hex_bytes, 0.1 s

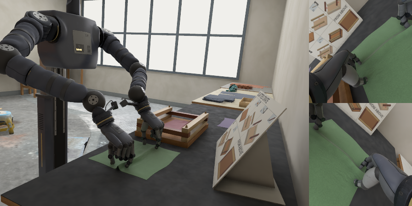R -86 345 703, -1 100 0, 93 1 -36, 24, tips 14 17 124, 16 68 124, 7 44 64, -10 41 57, -21 41 52. L 11 345 889, 0 100 0, -82 0 57, 30, tips 14 -14 124, 16 -75 125, 7 -43 66, -10 -40 59, -21 -41 53. Base. Camera 1160, 1 19 98, 100 -8 0

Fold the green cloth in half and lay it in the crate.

800800800800800800FFF7FF8148007F67E67FD8008008007F48087FB8008008008048098047EB816802F9F7FF7EC8007F68207FE8008008008008008007FD7F67F0800800800
